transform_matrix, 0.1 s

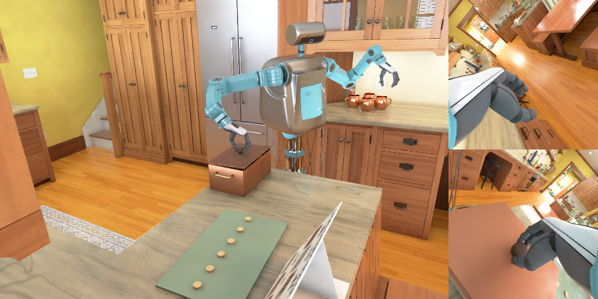R 170 -614 169, 3 2 -100, 81 58 4, 28, tips 15 24 124, 24 67 126, 5 67 125. L 326 473 323, 0 0 -100, -99 -15 0, 44, tips 15 -18 124, 24 -76 125, 6 -76 126. Base. Camera 1279 -1594 735, -73 58 -36, 64 77 -5
right matrix: -0.583 0.812 0.034 0.170 0.813 0.583 0.019 -0.614 -0.005 0.039 -0.999 0.169; gripper: 0.028; thumb: 0.015 0.024 0.124; index: 0.024 0.067 0.126; middle: 0.005 0.067 0.125
left matrix: 0.147 -0.989 -0.001 0.326 -0.989 -0.147 0.001 0.473 -0.001 0.001 -1.000 0.323; gripper: 0.044; thumb: 0.015 -0.018 0.124; index: 0.024 -0.076 0.125; middle: 0.006 -0.076 0.126
base: 0.000 0.000 0.000

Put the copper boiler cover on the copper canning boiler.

right matrix: -0.582 0.812 0.034 0.161 0.813 0.582 0.018 -0.610 -0.005 0.038 -0.999 0.170; gripper: 0.013; thumb: 0.018 0.056 0.112; index: 0.021 0.049 0.120; middle: 0.005 0.051 0.119
left matrix: 0.147 -0.989 0.000 0.326 -0.989 -0.147 0.000 0.474 0.000 0.000 -1.000 0.323; thumb: 0.015 -0.017 0.124
